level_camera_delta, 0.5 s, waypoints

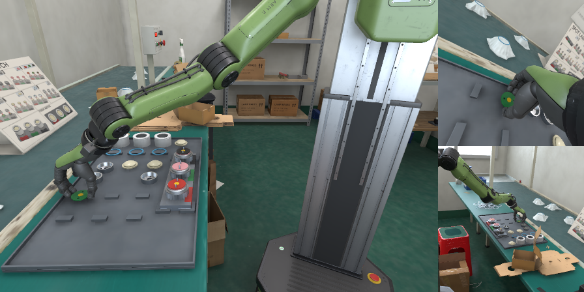R -329 367 508, -3 100 0, -98 -3 21, 39, tips 15 19 125, 24 74 125, 6 74 125, -10 40 66. Base. Camera 1150, 1 43 90, 100 -1 0

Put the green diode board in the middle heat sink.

R500502501500500500483t500505499i499498500m500498499r500500498 B500500500
